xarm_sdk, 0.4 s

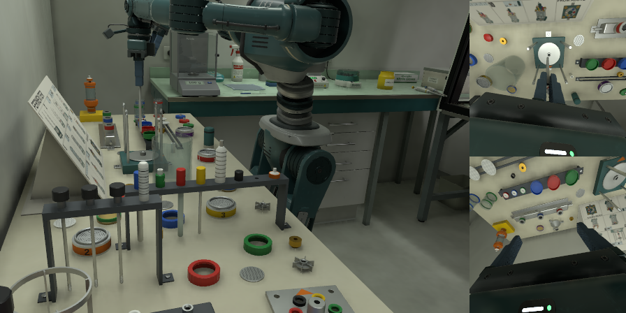R 368 -420 332, 39 0 -92, -1 100 0, 110. L 443 -98 267, 1 1 -100, -25 -97 -1, 7. Base. Camera 558 1125 449, -31 -89 -32, -95 31 5
right.set_servo_cartesian([367.6, -419.6, 332.1, 179.9, 22.7, -179.7])
right.set_gripper_position(850)
left.set_servo_cartesian([442.8, -97.5, 267.4, -179.5, -0.5, -14.5])
left.set_gripper_position(50)
base.move(0.0, 0.0, 0.0)

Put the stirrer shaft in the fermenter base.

right.set_servo_cartesian([367.6, -419.5, 332.2, 179.8, 22.7, -179.7])
left.set_servo_cartesian([443.7, -97.1, 216.2, -179.9, -0.4, -14.6])
left.set_gripper_position(3)
base.move(-0.1, 0.0, 0.0)
